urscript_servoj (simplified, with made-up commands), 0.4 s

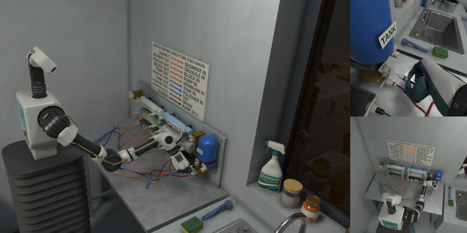R joints 39 9 67 -18 -84 94, 624 -380 941, 41 19 -89, 0 -98 -21, 0, tips 17 36 107, 19 53 108, 6 45 63, -10 43 56, -22 42 51. Torso joints 397. Base. Camera -267 -1512 1970, 52 74 -44, 83 -56 5
servoj([0.6883, 0.1562, 1.1730, -0.3058, -1.4638, 1.6474])
rq_move(255)
set_thumb([0.017, 0.036, 0.107])
set_index([0.019, 0.053, 0.108])
set_middle([0.006, 0.045, 0.063])
set_ring([-0.010, 0.043, 0.056])
set_little([-0.022, 0.042, 0.051])
set_torso([0.397])
set_base([0.000, 0.000, 0.0000])

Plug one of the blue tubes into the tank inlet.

servoj([0.7408, 0.1519, 1.0691, -0.3146, -1.4126, 1.6586])
set_thumb([0.018, 0.043, 0.104])
set_index([0.020, 0.047, 0.105])
set_middle([0.006, 0.044, 0.063])
set_ring([-0.010, 0.044, 0.056])
